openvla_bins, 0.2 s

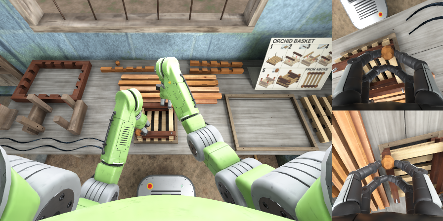R 7 -45 819, 0 47 88, -18 87 -46, 23, tips 19 -19 147, 18 21 146, -18 5 142, -18 -5 142. L -128 86 750, -1 47 88, -93 -32 17, 23, tips 18 19 146, 18 -20 146, -18 -6 141, -18 5 141. Base. Head 0 62. Camera 1614, 0 -47 -88

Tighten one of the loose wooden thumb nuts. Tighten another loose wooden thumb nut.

130 123 131 128 167 205 17 128 128 128 128 128 128 128 128 128 128 128 128 133 132 126 128 169 202 17 128 128 128 128 128 128 128 128 128 128 128 128 128 128 128 128 128
